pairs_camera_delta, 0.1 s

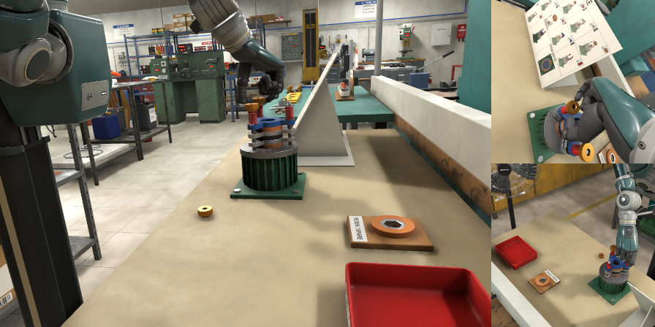R 31 -122 751, 6 96 28, 82 -20 53, 21, tips 17 22 107, 17 71 107, 6 44 74, -10 41 66, -22 39 60. Base. Camera 264, -7 -96 -28

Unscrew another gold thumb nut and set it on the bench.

position x=+0 y=-1 z=+0 rotation rx=+0.8 ry=+10.4 rz=+3.1 grip=+1 thumb thumb_x=+0 thumb_y=+0 thumb_z=+0 index index_x=+0 index_y=+0 index_z=+0 middle middle_x=+0 middle_y=+0 middle_z=-1 ring ring_x=+0 ring_y=+0 ring_z=+0 little little_x=+1 little_y=+0 little_z=-1 | base forward=+0 left=+0 turn_left=+0.0
